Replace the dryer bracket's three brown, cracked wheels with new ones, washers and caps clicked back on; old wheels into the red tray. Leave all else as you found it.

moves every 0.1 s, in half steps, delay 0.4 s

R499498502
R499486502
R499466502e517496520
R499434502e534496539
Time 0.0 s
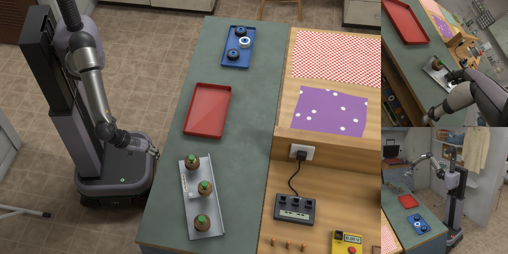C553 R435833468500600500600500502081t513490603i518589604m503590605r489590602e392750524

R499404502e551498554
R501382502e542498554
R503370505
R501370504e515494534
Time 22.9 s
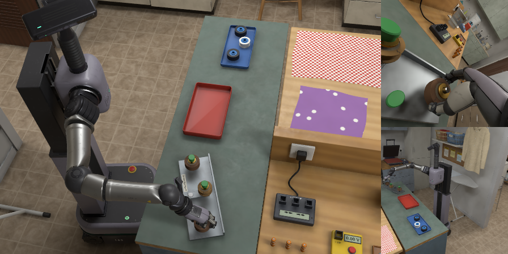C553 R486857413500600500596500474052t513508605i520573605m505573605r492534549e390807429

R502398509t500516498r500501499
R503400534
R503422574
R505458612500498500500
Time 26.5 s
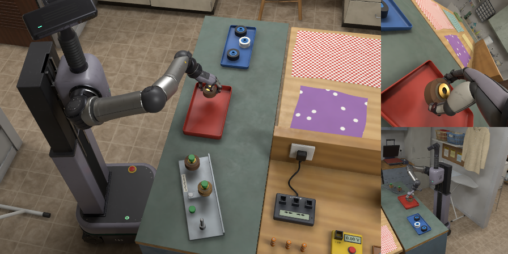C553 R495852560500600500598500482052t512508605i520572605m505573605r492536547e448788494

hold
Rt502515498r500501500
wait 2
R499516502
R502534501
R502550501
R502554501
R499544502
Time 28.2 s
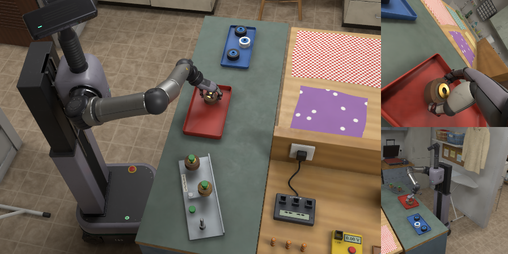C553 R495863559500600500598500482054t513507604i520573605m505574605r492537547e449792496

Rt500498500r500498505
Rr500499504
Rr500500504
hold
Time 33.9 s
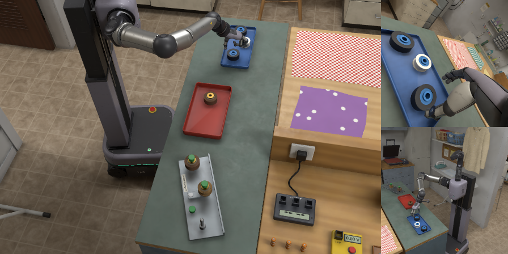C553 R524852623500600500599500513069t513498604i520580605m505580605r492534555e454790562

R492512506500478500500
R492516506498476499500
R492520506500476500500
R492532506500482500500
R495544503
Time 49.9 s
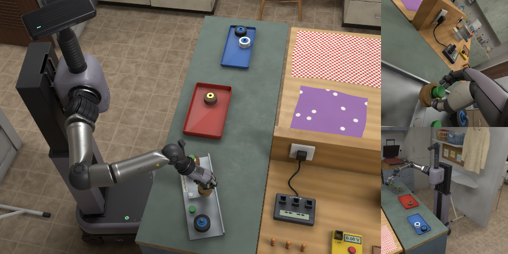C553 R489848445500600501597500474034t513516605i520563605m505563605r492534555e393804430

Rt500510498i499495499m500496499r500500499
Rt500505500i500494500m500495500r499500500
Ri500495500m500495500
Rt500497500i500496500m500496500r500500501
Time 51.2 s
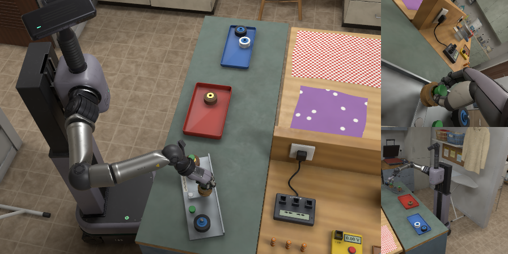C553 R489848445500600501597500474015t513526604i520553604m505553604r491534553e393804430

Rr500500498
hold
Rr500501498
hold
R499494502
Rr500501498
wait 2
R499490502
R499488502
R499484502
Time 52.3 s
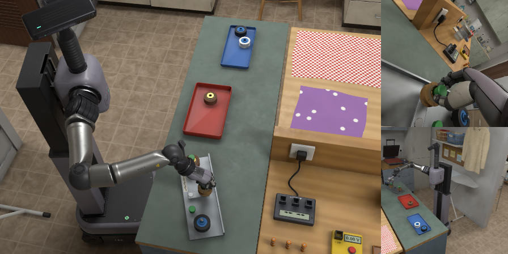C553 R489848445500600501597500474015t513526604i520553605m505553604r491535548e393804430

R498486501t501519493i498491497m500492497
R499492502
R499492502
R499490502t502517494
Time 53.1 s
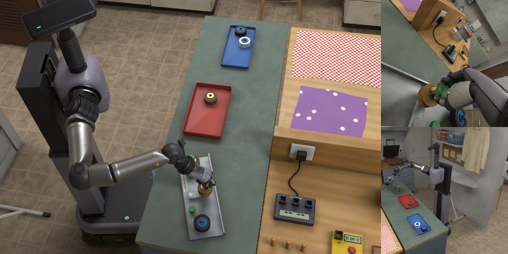C553 R489846445500600501597500474014t512527604i520553604m505553604r491536547e393804430

R459472534498496499500
R438506548500494500500
R425546557500494500500
R425580557499492502500
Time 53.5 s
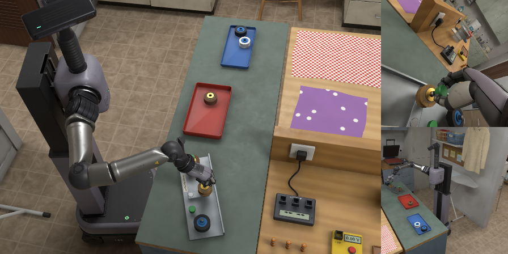C553 R489842445500600501597500474014t512527604i520553604m505553604r491536547e393803430

R432594553
R451594538
R470586525502498501500
R486568513502498501500
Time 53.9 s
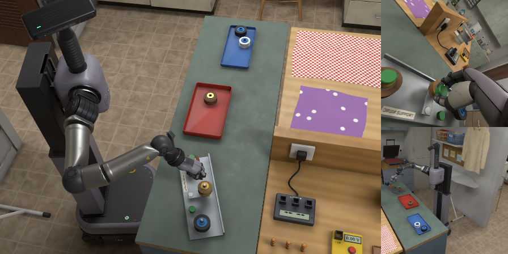C553 R479844453501600500597500477014t512527604i520553604m505553604r491536547e387808429

R494546507t502513496i499494498m500494498
Rt501504499i500498499m500498499
Rt500499500i500501500m500501500
Rt500498500i500502500m500502500
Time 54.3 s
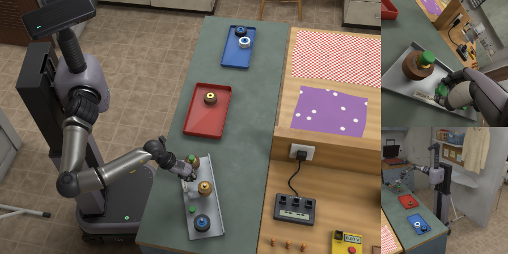C553 R471859458500600500598500479014t512527604i520553604m505553604r491536547e381814429

R501500502t500497500i500503500m500503500
Rt500496500i500504500m500504500
Rt500495500i500505500m500505500r500499504
Rm500503500r500498505
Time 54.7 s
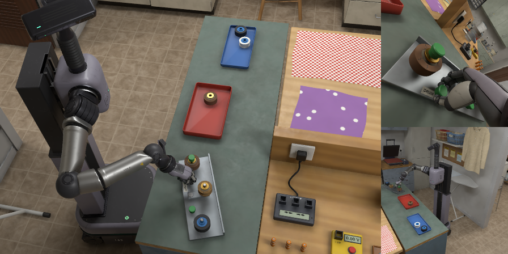C553 R470864459500600500598500480017t513525604i521554605m505555605r491536547e380815429

Ri499502501r500498506
Rt500498501r500499505
hold
Rr500500502
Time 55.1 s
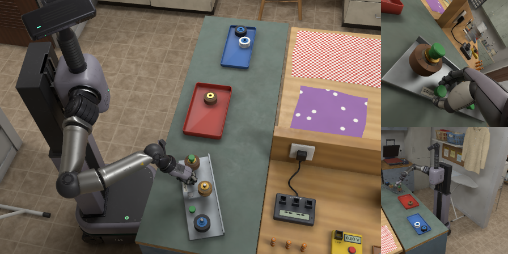C553 R471864459500600500598500480026t512520604i520559605m506560605r491535549e380815429

hold
hold
hold
hold
R500502500
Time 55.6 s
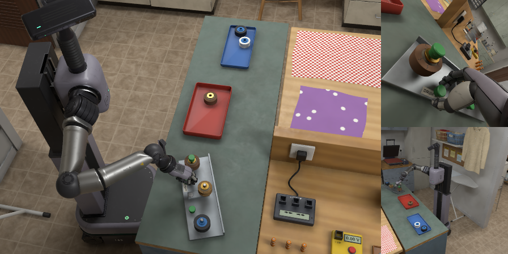C553 R471864459500600500598500480030t512518605i520560606m506560605r491533555e380815429

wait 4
R501480502
R501456502
R501422502
R501400502
R507384498
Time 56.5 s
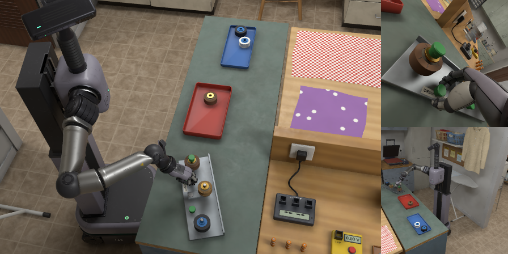C553 R471864458500600500598500480030t512518605i520560606m506560605r491533555e380815429

R518386489500502500500
R543414469500506500500
R567450451500508500500t500497500i500504500m500504501
R583482439498510499500t500488500i500512500m500512501
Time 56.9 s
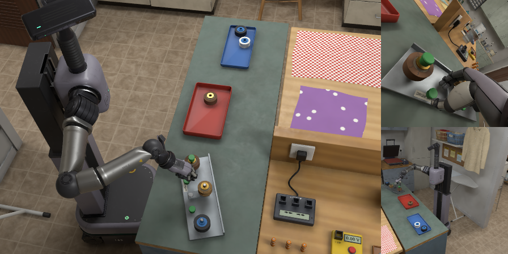C553 R471855458500600500598500480030t512518605i520560606m506560605r491533555e380814429

R583502437498508499500t500484500i500516500m500516501
R564514452498508499500m500512500
R543520469
R521518485
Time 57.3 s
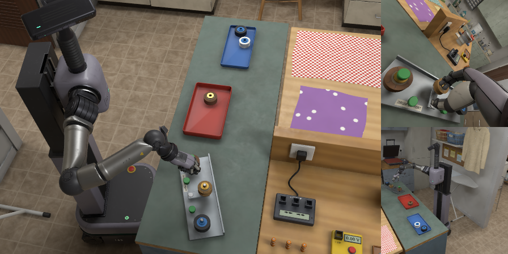C553 R475840455500600501598500478030t512518605i520560606m506560605r491533555e386809429

hold
hold
hold
hold
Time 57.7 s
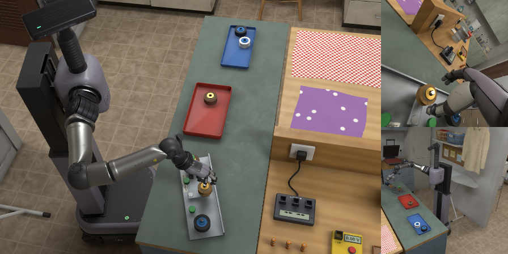C553 R488841445500600500596501473061t512503605i520576606m506576606r491533555e393803430

R498518506
R498536508
R498556508
R498562506
R498554506
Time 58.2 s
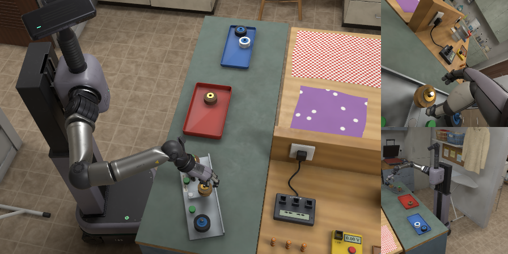C553 R489842444500600500596500473063t512501605i520577606m506577606r491533555e394803431

R499538504
R499520504
R499508502
hold
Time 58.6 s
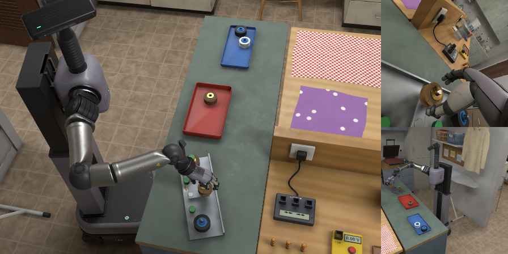C553 R489850445500600500596500473063t512501605i520577606m506577606r491533555e394804430

Rt500503500i500497500m500496500
Rm500495500
Rt500503500i500496500
Rt500503500i500496500m500495500
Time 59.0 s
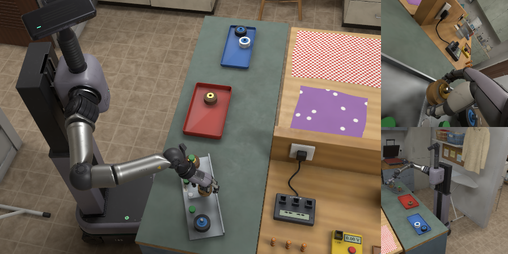C553 R489855446500600500596500473063t512501605i520577606m506577606r491533555e394804430

Rt500503500i500496500m500495500
Rt500503500i500496500m500495500
Rt500503500i500496500m500494500
Rt500503500i500496500m500494500
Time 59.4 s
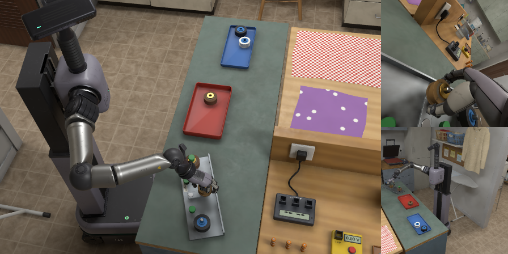C553 R489855445500600500596500473056t512504605i520573606m506572606r491533555e394804430

Rt500504500i500495500m500497500
Ri500495500m500500499
Rt500504500i500495500
Rt500501500i500498500m500497499
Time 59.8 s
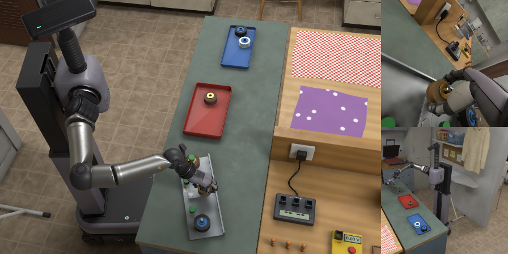C553 R489855445500600500596500473047t512508605i519568606m506566606r491533555e394804430

Rt501507499i500496499m500493499r500500499
Rt501512498i500493498m499491498r500500497
Rt501513498m499491498
Ri499493499
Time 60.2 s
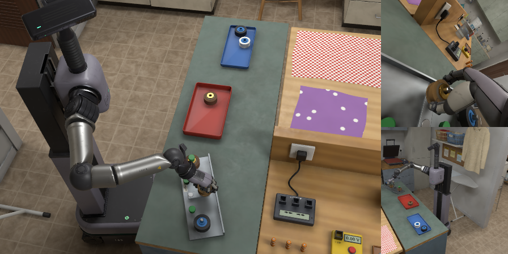C553 R489855445500600500596500473043t512510605i520565606m506566605r491533555e394804430

Rr500500498
Rr500500498
Rr500500498
Rr500501498
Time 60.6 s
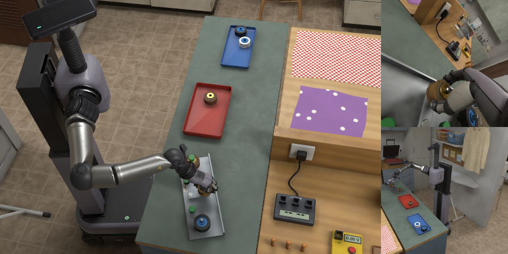C553 R489855445500600500596500473039t513513604i520564605m505564605r491534552e394804430

hold
R497486503
R497468503t500510499r500501498
R497446503
R498430501
R497414503
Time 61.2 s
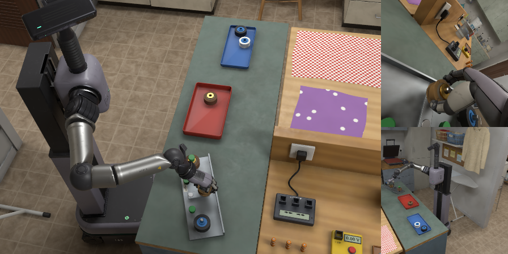C553 R489855445500600500596500473039t513513604i520564605m505564605r491534549e394804430

R498396506
R499402531
R500428571500498500500e525476507
R503468611500496500500e536470513
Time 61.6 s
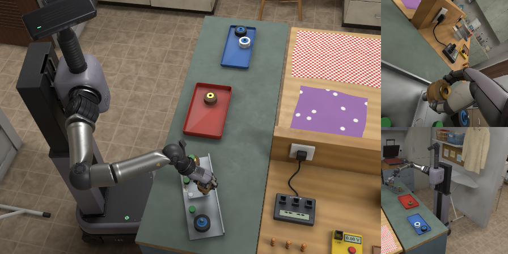C553 R489847445500600500596500473039t513513604i520564605m505564605r491535547e394804430

R502502634e547468518
R502520642500496500500e554466522
R502530642500496500500t499512498m501493498r500501499
R502534642
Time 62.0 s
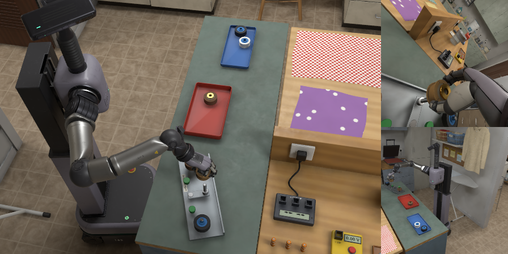C553 R489833449500600500596500473039t513512604i520563605m505563605r491535547e395800431

R502534642500496500500
R501536644500496500500
R501534644500494500500e586470563
R501534644
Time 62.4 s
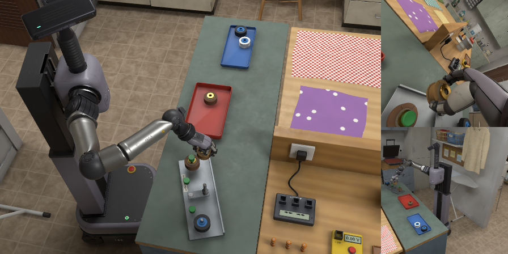C553 R489836474500600500597500475039t512512604i520563605m505564605r491536547e404794434

R502534642502496501500t502512499
R502534642502496501500
R501534644502494501500e583492599
R500534642e578500604
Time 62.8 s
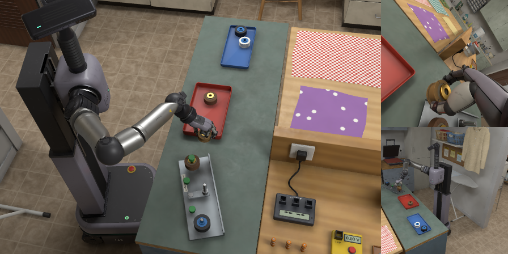C553 R490842497500600499597500478039t511512604i520563605m506564605r491536546e417788443

R501532638501496498500e569508606
R500528621501496498500
R499522596
R498512562
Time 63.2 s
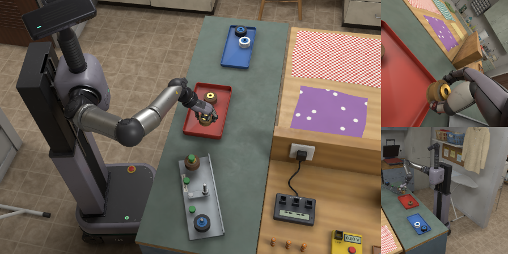C553 R491848521499600500598501480039t512512604i520563605m506564605r491536546e432784458

R499506533
hold
hold
hold
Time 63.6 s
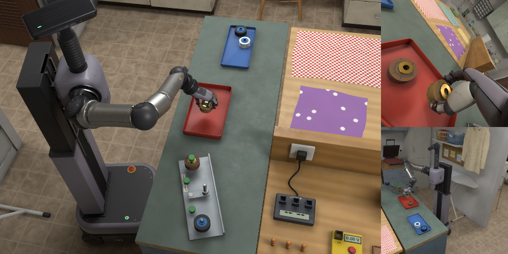C553 R491852540500600500598500482039t512512604i520563605m506564605r491536546e442785474

hold
hold
hold
R496498499
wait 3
